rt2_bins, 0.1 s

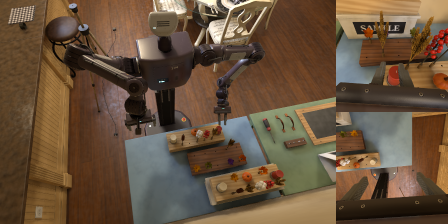R 402 -184 576, 0 0 -100, 0 -100 0, 110. L 322 338 186, 82 -15 -55, -18 -98 0, 28. Base. Camera 816 -113 1486, -45 7 -89, 19 98 -3

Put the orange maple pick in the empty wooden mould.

0 128 128 128 128 128 128 0 141 142 125 129 127 120 190 128 128 128
